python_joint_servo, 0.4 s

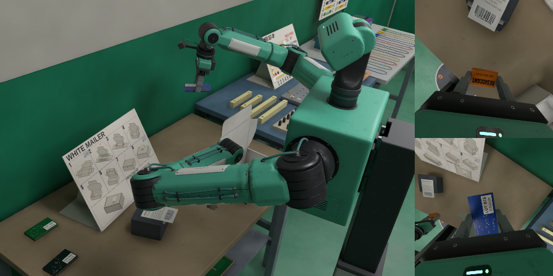R joints 80 52 -65 99 84 -101 14, 622 -310 404, 12 6 -99, 50 -87 1, 55. L joints 69 11 -102 112 57 -91 135, 398 -36 130, 15 9 -98, 50 -87 0, 59. Torso joints 774. Base. Camera -57 1143 1152, 33 -79 -52, -89 -44 9
right.servo_j([1.404, 0.910, -1.133, 1.724, 1.468, -1.759, 0.245])
right.gripper.move(0.055)
left.servo_j([1.202, 0.191, -1.784, 1.957, 0.996, -1.583, 2.359])
left.gripper.move(0.059)
torso.move(0.774)
base.move(0.000, 0.000, 0.000)

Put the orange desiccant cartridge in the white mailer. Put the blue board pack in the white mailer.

right.gripper.move(0.046)
left.servo_j([1.201, 0.192, -1.785, 1.958, 0.992, -1.581, 2.360])
left.gripper.move(0.050)
base.move(0.003, 0.013, -0.248)
